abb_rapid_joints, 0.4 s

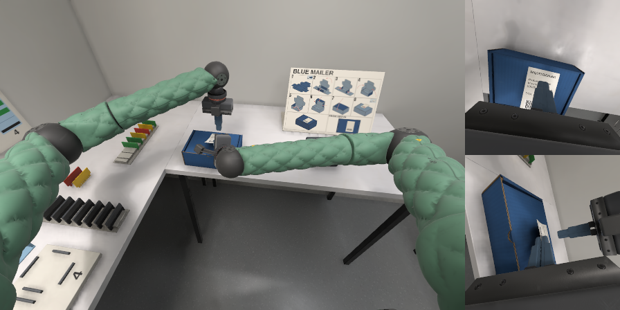R joints 71 39 -92 129 2 -80 9, 723 -23 913, 91 16 -38, 40 -12 91, 0. L joints 77 21 -75 91 78 -100 51, 806 -41 930, -1 0 -100, -29 -96 0, 0. Torso joints 621. Base. Head -7 42. Camera 147 -12 1385, 73 -9 -68, -13 -99 0
T_ROB_R: MoveAbsJ [71.4,39.1,-92.4,128.6,1.6,-80.2,9.0], vmax, fine, tool0;
T_ROB_R: g_MoveTo 0.2;
T_ROB_L: MoveAbsJ [77.3,21.0,-75.2,91.5,78.0,-100.4,51.1], vmax, fine, tool0;
T_ROB_L: g_MoveTo 0.0;
Set_torso [620.7];
Set_base [0.0,0.0,0.0];
Set_head [-7.3,42.4];

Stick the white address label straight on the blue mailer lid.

T_ROB_R: MoveAbsJ [70.3,38.9,-92.8,128.5,0.4,-80.3,9.3], vmax, fine, tool0;
T_ROB_L: MoveAbsJ [75.2,21.0,-76.2,91.0,76.0,-98.5,50.6], vmax, fine, tool0;
